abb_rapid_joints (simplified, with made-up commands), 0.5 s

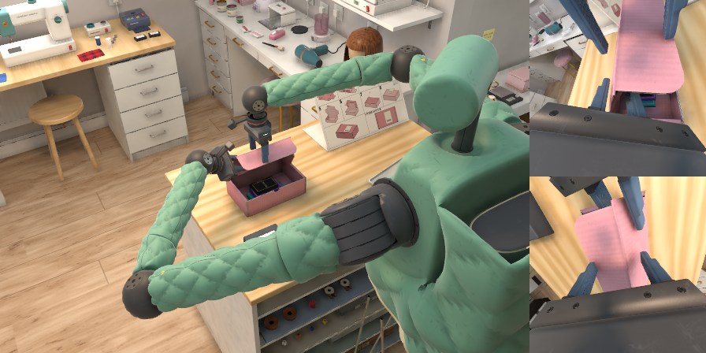R joints 89 15 -96 91 89 -84 -14, 768 128 202, 0 0 -100, 100 1 0, 77. L joints 45 53 -53 104 102 -45 -82, 798 182 155, 27 -81 -51, -85 4 -52, 29. Torso joints 750. Base. Camera -520 751 1251, 70 -35 -63, -48 -88 -4
T_ROB_R: MoveAbsJ [89.3,15.3,-95.6,91.5,88.7,-83.9,-14.1], v10, fine, tool0;
T_ROB_R: g_MoveTo 76.9;
T_ROB_L: MoveAbsJ [45.3,52.8,-53.5,103.9,101.8,-45.0,-81.7], v10, fine, tool0;
T_ROB_L: g_MoveTo 28.7;
Set_torso [749.9];
Set_base [0.0,0.0,0.0];

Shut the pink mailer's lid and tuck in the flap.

T_ROB_R: MoveAbsJ [90.0,15.8,-95.0,92.0,89.2,-84.9,-14.3], v40, fine, tool0;
T_ROB_L: MoveAbsJ [41.2,57.2,-50.1,105.9,105.3,-43.1,-85.0], v100, fine, tool0;
T_ROB_L: g_MoveTo 49.7;
Set_base [-0.1,0.0,0.0];
